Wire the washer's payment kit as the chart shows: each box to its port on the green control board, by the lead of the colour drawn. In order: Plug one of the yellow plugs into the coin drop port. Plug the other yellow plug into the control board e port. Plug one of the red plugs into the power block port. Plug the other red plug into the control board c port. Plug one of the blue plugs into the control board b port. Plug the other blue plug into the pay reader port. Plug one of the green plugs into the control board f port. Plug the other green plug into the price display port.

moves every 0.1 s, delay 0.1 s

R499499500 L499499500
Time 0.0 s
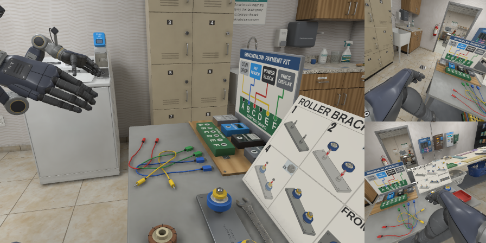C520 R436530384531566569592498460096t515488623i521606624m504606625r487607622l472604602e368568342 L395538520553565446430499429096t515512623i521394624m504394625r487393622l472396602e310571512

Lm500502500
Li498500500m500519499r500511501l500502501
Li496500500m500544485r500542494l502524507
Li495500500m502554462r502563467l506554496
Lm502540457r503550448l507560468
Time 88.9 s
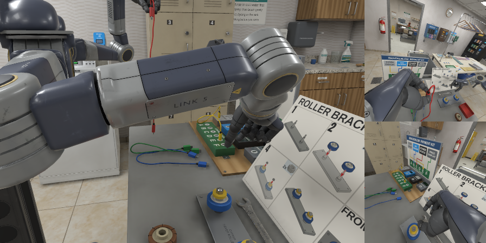C520 R529550365468588535573500568015t515526624i515568625m507544574r490540566l479539560e455518305 L476478463515562423402500481001t514464625i516442627m506455565r490458558l478459552e431516533

hold
hold
hold
hold
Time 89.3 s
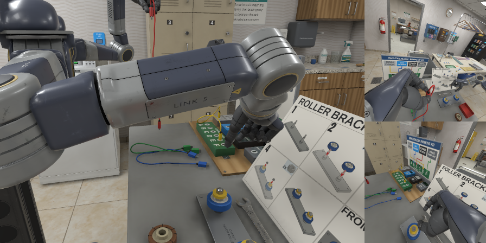C520 R529550365468588535573500568015t515526624i515568625m507544574r490540566l479539560e455518305 L476478463515562423402500481001t514464625i516442627m506455565r490458558l478459552e431516533

hold
hold
hold
hold
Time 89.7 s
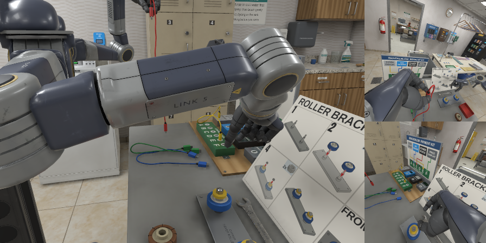C520 R529550365468588535573500568015t515526624i515568625m507544574r490540566l479539560e455518305 L476478463515562423402500481001t514464625i516442627m506455565r490458558l478459552e431516533

hold
hold
hold
hold
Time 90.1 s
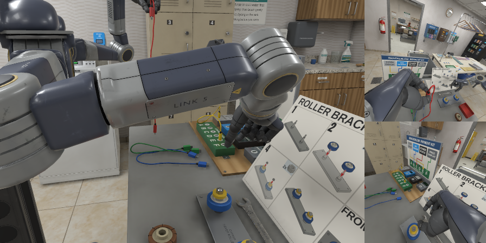C520 R529550365468588535573500568015t515526624i515568625m507544574r490540566l479539560e455518305 L476478463515562423402500481001t514464625i516442627m506455565r490458558l478459552e431516533

hold
hold
L499500504
L500501509
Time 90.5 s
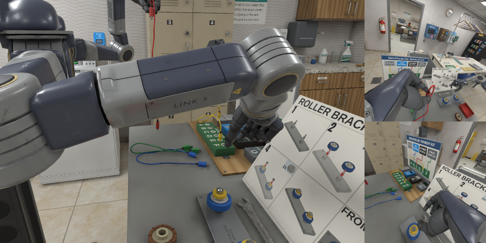C520 R529550365468588535573500568015t515526624i515568625m507544574r490540566l479539560e455518305 L476478463515562423402500481001t514464625i516442627m506455565r490458558l478459552e431516533

L501502517
L503503523
L504504529501500500500
L504505533
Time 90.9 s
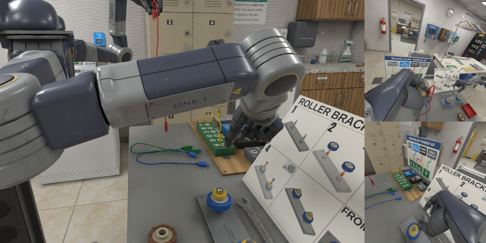C520 R529550365468588535573500568015t515526624i515568625m507544574r490540566l479539560e455518305 L477479471515562423402500481001t514464625i516442627m506455565r490458558l478459552e429519534

L504506534e485508507
L505506534501500500500e478503511
L505505535e481503509
L504505535e488504505
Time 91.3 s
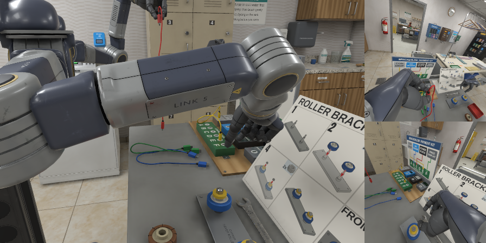C520 R529550365468588535573500568015t515526624i515568625m507544574r490540566l479539560e455518305 L480482486514563424402500482000t514464625i516442627m506455565r490458558l478459552e422522538

L505505534501499500500
L506505534
L505506532501500500500
L504508529
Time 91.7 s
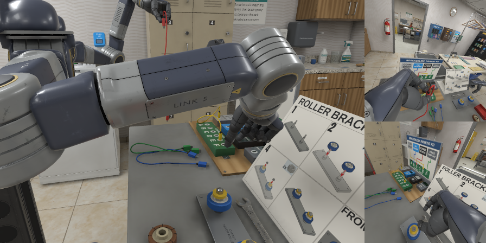C520 R529550365468588535573500568015t515526624i515568625m507544574r490540566l479539560e455519305 L484484501515564424402500481000t514464625i516442627m506455565r490458558l478459552e418523540

L503510521501500500500
L503512513502499500500
L503516504502499501500
L503519496502500501500
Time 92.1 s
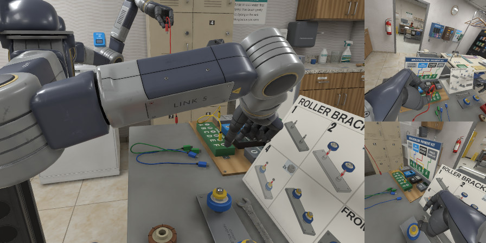C520 R529550365468588535573500568015t515526624i515568625m507544574r490540566l479539560e455519305 L486490509515565426402500481001t514464625i516442627m506455565r490458558l478459552e416526540

L504520488503500500500
L505521483503500500500
L506522478503500501500
L507523475503500501500e502514494
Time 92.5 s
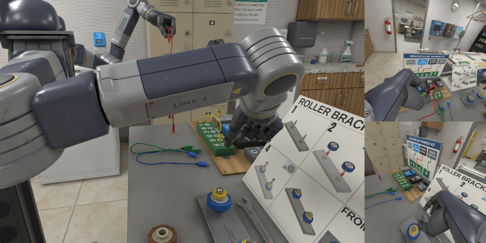C520 R529550365468588535573500568015t515526624i515568625m507544574r490540566l479539560e455518305 L488499504514568428402500481000t514464625i516442627m506455565r490458558l478459552e417532538

L507523473503500500500e502514494
L507523473503500500500e503515493
R498499501 L508524473503500501500
R498499503 L508524473503500501500
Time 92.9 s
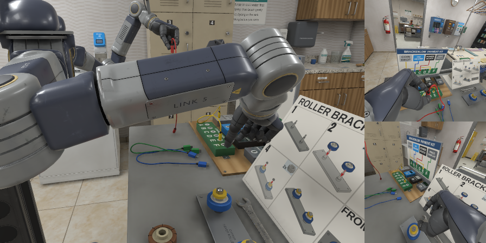C520 R529550365468588535573500568015t515526624i515568625m507544574r490540566l479539560e455519305 L492510492513572432402500481000t514464625i516442627m506455565r490458558l478459552e418539535

R496501508500502500500 L509525474503500500500
R494503514500504501500 L511528475503500500500
R491505522501507501500 L513531476503500500500
R489507530502509501500e494502498 L514533478502500500500
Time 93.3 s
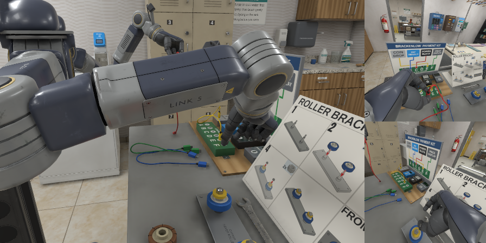C520 R527551370469588536576500565015t515526624i515568625m507544574r490540566l479539560e454519304 L497522480512575435402500481000t514464625i516442627m506455565r490458558l478459552e420545531

R487508535502510501500e493499497 L515535479502500501500
R486509538502511501500e497498499 L516536479503500501500t501489497e505519483
R486509538502511501500e501497500 L519535481t501487496i502512496e505518483
R488509536502510501500e506494502 L522533483502500500500t501486495i502513495m500500499r500499499l500500499
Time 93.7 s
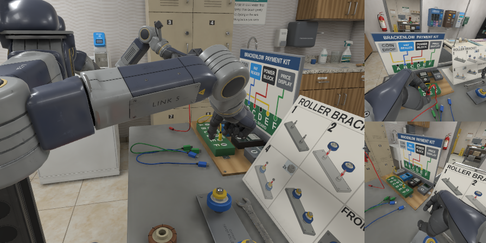C520 R523555386474586543585500552015t515526624i515568625m507544574r490540566l479539560e451519303 L504538471511577438402499482000t514464625i516442627m506455565r490458558l478459552e422553524

R491509534503508501500e511492504 L527530487t501485495i502515495
R495509533503507501500e515491505 L532527491t502483494i503516494m500500498
R499510530502507500500e519493508 L538524495500499500500t502482494i503518494r500500499
R501510529501506500500e522494510 L543521498499499500500
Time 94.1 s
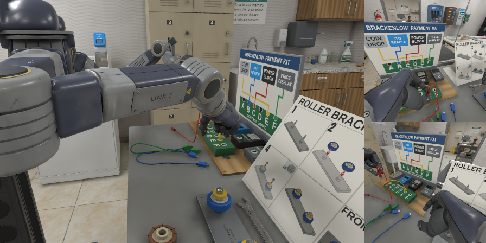C520 R520559401477584549591500541015t515526624i515568625m507544574r490540566l479539560e455516305 L517551465511578439402499482000t513463624i516442627m506455563r490457557l478459551e426557519

R501509528501505500500e524493512 L546519500499499500500t502483494
R502510527501505500500e524492513 L546518501499499500500e515495492
R502510527501505500500e525495514 L546518501498499500500e528487484
R502509527502505500500 L545517501
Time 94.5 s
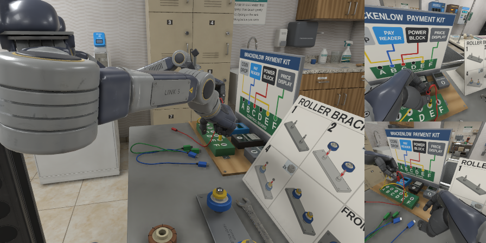C520 R522564413481583552594500534015t515526624i515568625m507544574r490540566l479539560e465513309 L537560464510577438402498482000t513463624i516442627m506455563r490457556l478459551e435553513

R501508524502504501500 L541518501499500500500
R501507520501504501500 L535520501
R500505515500503500500e513507510 L525522501499499499500
R499503510500502499500e509505508 L516524501
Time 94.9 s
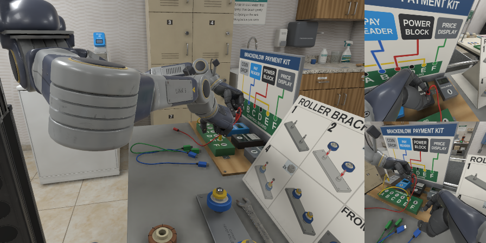C520 R524568423483582555596500529015t515526624i515568625m507544574r490540566l479539560e474515315 L555570464508577437402496482000t513463624i516442627m506455563r490457556l478459551e447546504

R499501506e505503504 L508522501
L502519500
L499515501t502486495i503516494l500499500
L498509501t502490497i502512497
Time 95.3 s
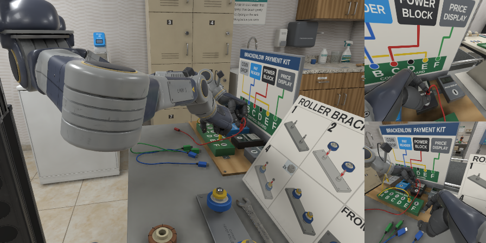C520 R524568425484582555596500528015t515526624i515568625m507544574r490540566l479539560e476516317 L558580464509576436402497482000t513463624i516442627m506455563r490457556l478459551e449546499

L498504501t502492497i502510497m500500501l501500500
Lt502491497r500500501l501501501
L498499500m500500502
Lr500500501
